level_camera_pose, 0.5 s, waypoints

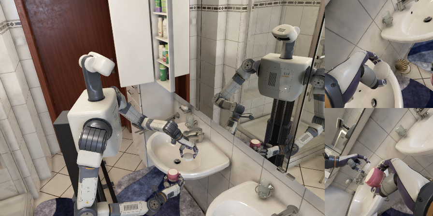R 12 944 999, 6 0 100, 100 0 -6, 57, tips 15 11 124, 24 82 125, 6 82 125, -10 43 56, -22 42 51. L 111 906 1135, -1 100 1, -100 -1 4, 55, tips 14 -10 124, 24 -81 125, 7 -80 125, -10 -43 56, -22 -42 50. Base. Camera 1066, -2 45 89, 100 5 0
R503736500506500600600500494057t500500500i500500500m500500500r500500500l500500500 L528727534499600501400499504055t500500500i500500500m500500500r500500500l500500500 B500500500

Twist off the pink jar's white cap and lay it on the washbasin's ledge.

R507735503506500600600500494042t503538491i499482498m499480494 L545734556500600501400500507040t504465492i497519497m500518495l501501501
